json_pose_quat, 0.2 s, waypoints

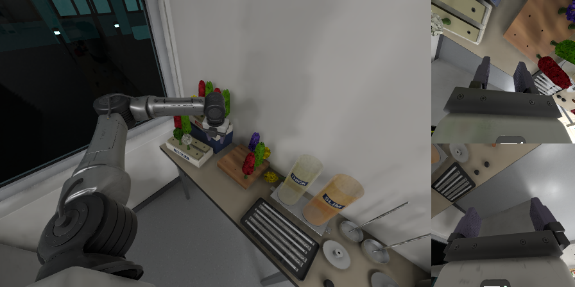R 550 -204 401, 0 0 -100, 0 -100 0, 94. L 403 530 233, 9 12 -99, 73 -69 -1, 47. Base. Head 66 45. Camera 193 74 697, 29 64 -71, 91 -41 0
{"right": {"position": [0.550, -0.204, 0.401], "rotation": [0.000, 1.000, -0.001, 0.000], "gripper": 0.094}, "left": {"position": [0.403, 0.530, 0.233], "rotation": [0.036, -0.916, -0.395, -0.066], "gripper": 0.047}, "base": [0.000, 0.000, 0.000], "head": [1.147, 0.786]}

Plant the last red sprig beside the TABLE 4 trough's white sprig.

{"left": {"position": [0.436, 0.487, 0.240], "rotation": [0.028, -0.943, -0.326, -0.059]}}
